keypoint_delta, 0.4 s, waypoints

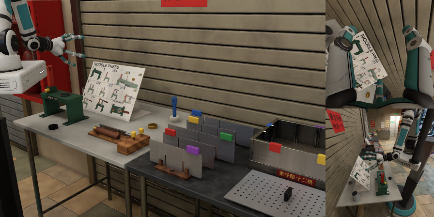R -492 249 1836, 68 24 69, 73 -26 -63, 158, tips 0 -88 146, 83 -27 147, 51 70 147, -52 71 147, -83 -27 147. Base. Camera 615, -1 31 95, 100 2 0

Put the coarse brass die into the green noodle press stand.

R557517492593496455483549424t500514500i484505500m490486500r510487500l517505500 B500500500
